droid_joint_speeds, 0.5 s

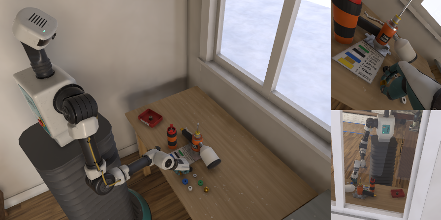R joints -14 13 91 0 -42 21, 360 -336 27, 0 0 -100, 97 -24 0, 10, tips 15 34 124, 24 60 125, 7 59 124, -10 40 61, -21 40 54. Torso joints 454. Base. Camera -222 -911 1213, 49 56 -66, 72 -69 -5

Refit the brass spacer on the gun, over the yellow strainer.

[0.19, 0.05, 0.52, 0.07, -0.71, -0.03, 1.00, 0.000, 0.000, 0.000, 0.000, 0.000, 0.000, 0.000, 0.000, 0.000, 0.000, 0.002, -0.005, -0.002, 0.002, -0.005, 0.000, 0.000, 0.000, 0.000]
